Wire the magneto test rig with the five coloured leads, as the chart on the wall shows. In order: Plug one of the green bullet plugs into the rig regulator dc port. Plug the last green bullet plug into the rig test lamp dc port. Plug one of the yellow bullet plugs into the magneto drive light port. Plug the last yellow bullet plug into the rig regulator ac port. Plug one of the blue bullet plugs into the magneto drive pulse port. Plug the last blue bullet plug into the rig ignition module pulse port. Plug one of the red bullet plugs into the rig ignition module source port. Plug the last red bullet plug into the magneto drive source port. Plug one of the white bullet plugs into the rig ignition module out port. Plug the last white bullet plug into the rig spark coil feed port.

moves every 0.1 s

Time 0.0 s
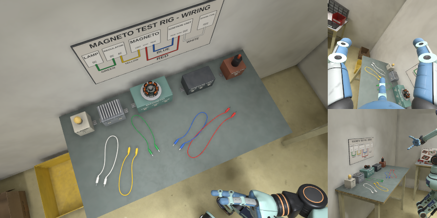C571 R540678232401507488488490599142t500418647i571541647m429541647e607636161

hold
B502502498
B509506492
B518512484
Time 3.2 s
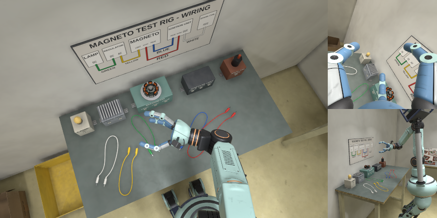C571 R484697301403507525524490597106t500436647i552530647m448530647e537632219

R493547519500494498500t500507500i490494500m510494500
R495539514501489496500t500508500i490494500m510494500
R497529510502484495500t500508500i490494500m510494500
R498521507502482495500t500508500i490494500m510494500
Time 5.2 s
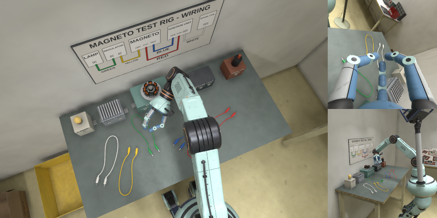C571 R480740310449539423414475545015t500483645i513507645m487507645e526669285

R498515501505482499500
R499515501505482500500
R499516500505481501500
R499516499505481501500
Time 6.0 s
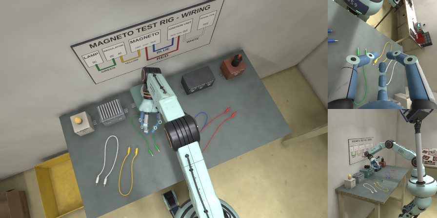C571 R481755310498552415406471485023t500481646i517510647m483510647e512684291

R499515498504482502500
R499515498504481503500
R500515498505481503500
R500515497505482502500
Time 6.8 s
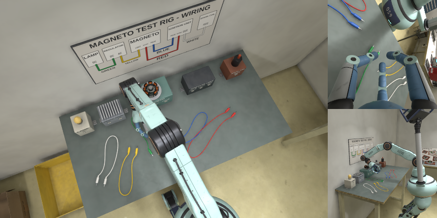C571 R482769308536563431432468434023t500481646i517510647m483510647e500687287

R501518494503481504500
R502522493503483504500
R503523493503486503500
R503521494502490502500
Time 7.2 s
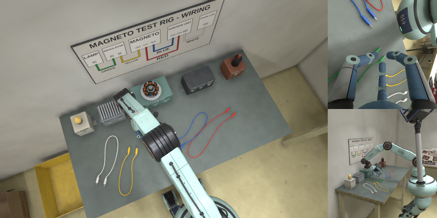C571 R483778305548567444451468419023t500481646i517510647m483510647e496686283

R502517495501495501500
R501509497
hold
hold
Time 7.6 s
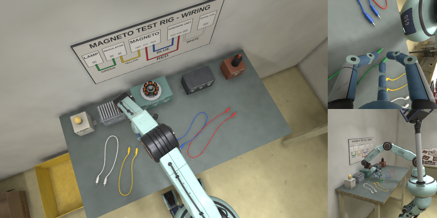C571 R483782304549568445453468418023t500481646i517510647m483510647e494687283

R505507494
R509514489
R510517487
R509518488
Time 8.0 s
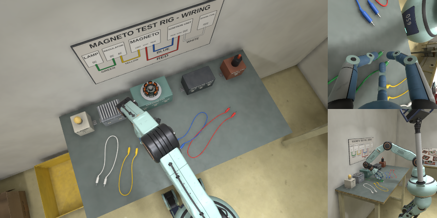C571 R487788300549567445453468418023t500481646i517510647m483510647e495686283

R507518491
R505515494t500501500i499499500m501499500
R503511496t500503499i495497498m505497498
R501506499t500504499i494497498m505496498
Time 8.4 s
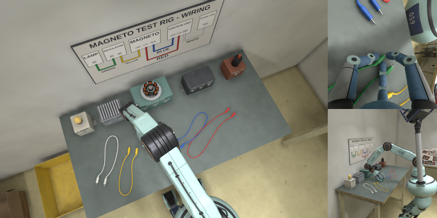C571 R489793297549568445453468418018t500483645i516509646m486510646e494688283

R500505499
R499504499i497498498
R499504499t500500501m501497499
hold
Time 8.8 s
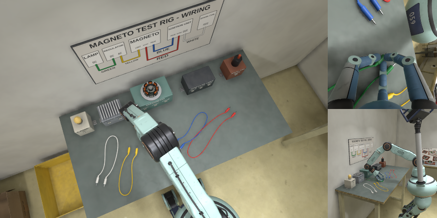C571 R489793297550568445453468418010t500487644i511506644m489509645e494688283

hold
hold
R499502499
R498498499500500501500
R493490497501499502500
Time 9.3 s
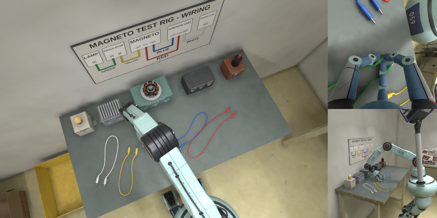C571 R488792297549568446453468418011t500486645i510506643m489508645e494688283

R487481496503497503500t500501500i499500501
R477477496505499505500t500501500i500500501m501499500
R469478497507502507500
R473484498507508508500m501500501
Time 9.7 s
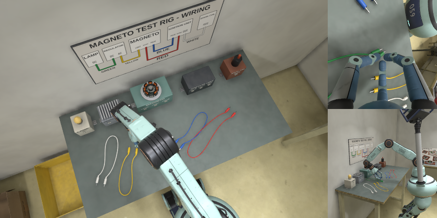C571 R477784296543577452455472415009t500486645i510506644m490506645e494679277

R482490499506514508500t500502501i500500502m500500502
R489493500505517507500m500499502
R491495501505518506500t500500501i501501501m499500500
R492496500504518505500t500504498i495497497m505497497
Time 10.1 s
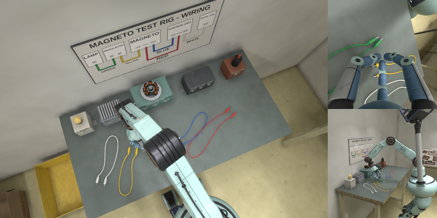C571 R472781296523584450438473426008t500488646i511506646m490506646e498672275

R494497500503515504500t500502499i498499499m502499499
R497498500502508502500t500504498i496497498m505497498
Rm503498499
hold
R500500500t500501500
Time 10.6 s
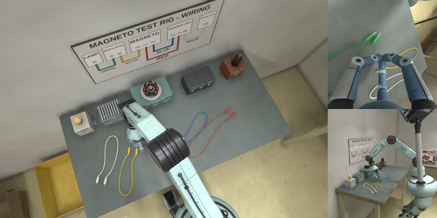C571 R470780296515585450431473433001t500491645i508504644m493504644e501669275

R504500504498499499500t500499500i499500500m500500499
R510501511496498498500t500495501i504503501m496503501
R515505517492497497500t500491501i508505502m491505502
R516510520489496496500t500491501i509505502m491505502
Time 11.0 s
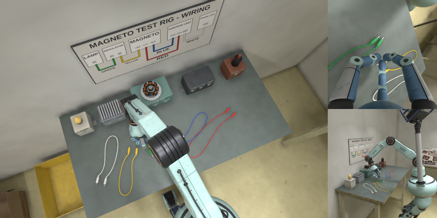C571 R474781300519582445432470433009t500486646i511506645m490506645e501674279

R513514518490496496500t500494501
R510515512494497497500
R507511506497498498500i501501500
R503505502
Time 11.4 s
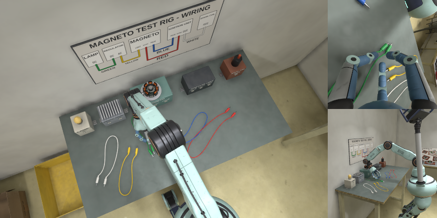C571 R479786305525574438434466433022t500481647i517509647m484509646e500686286

hold
hold
R502502499
R506505498501501500500
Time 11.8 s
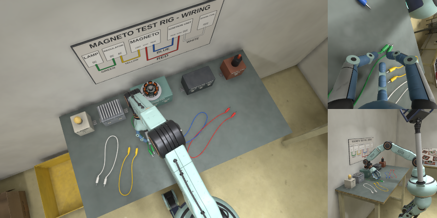C571 R480787305525574438434467433023t500480647i517510646m484509646e500686286

R508510497501502500500
R508512496
R506511495501501500500
R505508494501502501500
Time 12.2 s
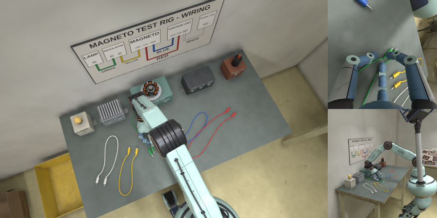C571 R483792303523575438432467434022t500481647i517510646m484509646e501686287

R503505491
R501502489
R499502486
R499502485t500497501m499501501
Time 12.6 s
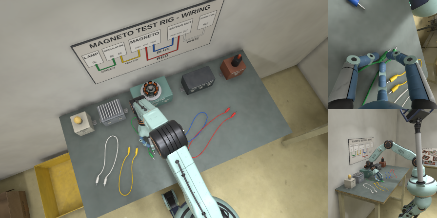C571 R483792298522576438432467435020t500483645i517510646m484509646e501683285

R500501488t500496502
R501502491t500500502i497498500m502499501
R501503495t500501500i496498499m503498499
R500504498t500503499i494497497m505497497
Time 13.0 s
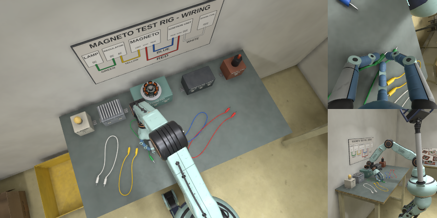C571 R484793296522576439432467435016t500485645i514508646m486509646e501681284

R500504499t500503499i494497497m505496497
R499504499
Ri498499500
hold
hold
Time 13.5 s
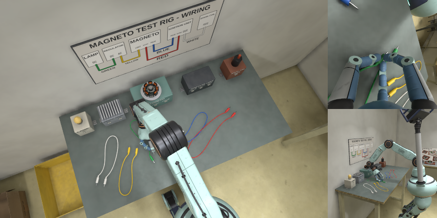C571 R484793296522576438432467435009t500488644i509506644m489508645e501682284

R500501499
R498497499500499500500
R493489497501498501500
R486480496503498502500m502498500
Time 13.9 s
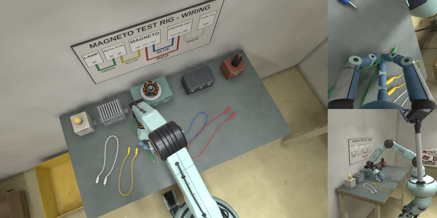C571 R482791295523576439433467434009t500486645i509506644m489507645e501680283

R477476497506500504500i501500500m501499500
R471478498507504506500t500501500
R475485499506511506500
R483491499505516504500
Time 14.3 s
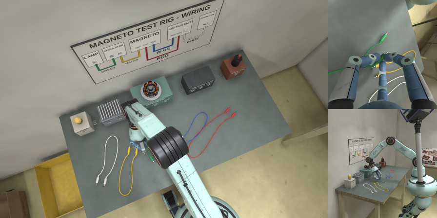C571 R472783294516582445432469433010t500486646i510506644m489508645e501671276

R489494500504518503500m501498499
R491495500503519503500i499500500
R492496500502520503500
R493496500501519502500
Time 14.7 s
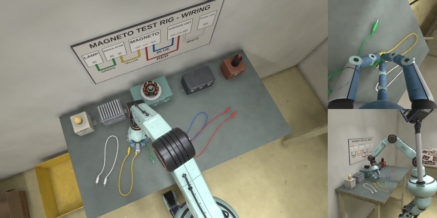C571 R466780294494586449416468456010t500486646i510506644m489507645e505666274

R494496500501519502500
R493497500501519501500
R493497500501519501500m501499500
R493497500501519501500
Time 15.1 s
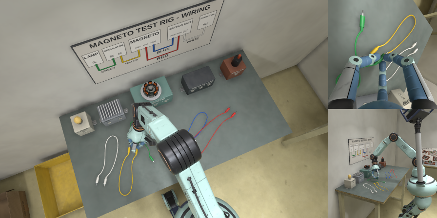C571 R463779294479586454408467481010t500486646i509506644m489507645e509662272

R493497500501519501500t500502499
R493497499500519500500m502498499
R493497499500519500500
R492497500500519500500
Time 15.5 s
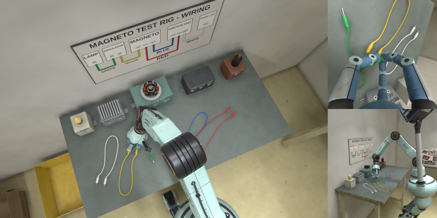C571 R459777294466586463406467508009t500486645i509506644m489507645e511658269

R492497500499519500500
R492497499499519500500
R492497499499519500500
R492497500499519500500
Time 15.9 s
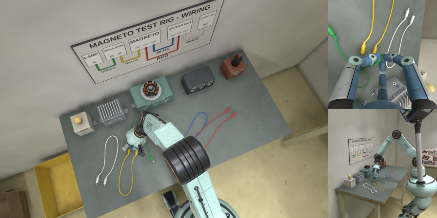C571 R455776294457586473412467535009t500486645i509506644m489507645e513655265

R492497500499519500500
R492497500499519500500
R491497500499519500500
R491497499498519500500
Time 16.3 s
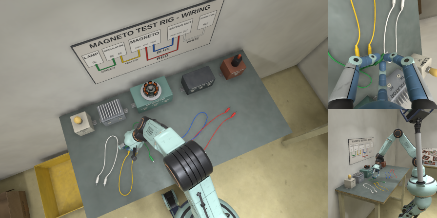C571 R451775295451586485426468559009t500486645i509506644m489507645e513652262

R491497500498519500500
R491497500499519499500
R490497500499519499500
R488496500499519500500
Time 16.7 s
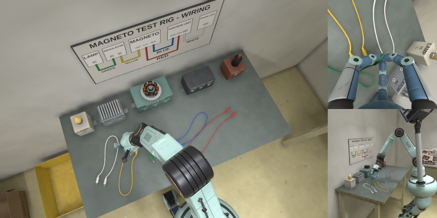C571 R447773295449586497446470579009t500486645i509506644m489507645e513649258

R487497500500519500500
R486497500501519499500
R484495500503519498500
R481494501505518498500
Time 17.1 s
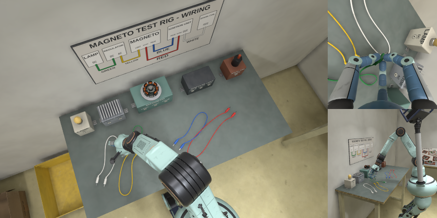C571 R441772296451586513470469590009t500486645i509506644m489507645e510648253

R480494502506518499500
R480496501506518500500
R480496501507518501500
R480495502507517502500
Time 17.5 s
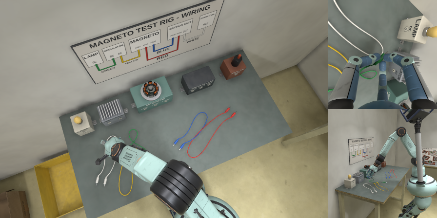C571 R432770297458584533495461592009t500486645i509506644m489507645e505648249

R481495502506518504500
R483496502505518505500
R485496503504518506500
R487498502502518506500
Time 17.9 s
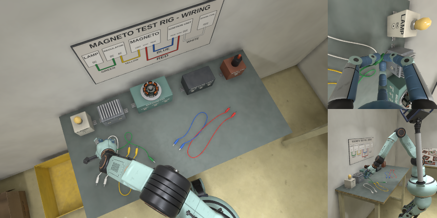C571 R425768298464579550523456587009t500486645i509506644m489507645e498651246

R487498502501518506500
R487498502500518507500
R486498504500517507500
R483498505500517507500
